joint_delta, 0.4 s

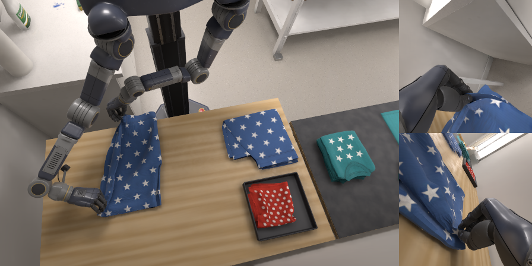R joints 58 55 -27 22 79 -94 -136, 505 -476 848, 44 20 -88, 20 93 31, 0, tips 16 36 123, 21 49 125, 3 46 125, -12 47 121, -28 49 109. L joints -84 29 4 73 11 -67 -55, 130 -320 852, 31 -15 -94, 60 80 7, 0, tips 16 -43 124, 22 -52 126, 4 -48 126, -13 -47 122, -28 -49 110. Torso joints 628. Base. Camera 746 -157 1852, -37 15 -92, 34 94 1

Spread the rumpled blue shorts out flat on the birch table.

R500503500497500500499524t499487501i500521500m500527502r499526502l500521500 L500500500501500500500515t499516500i500486499m500482500r499480500l500478500
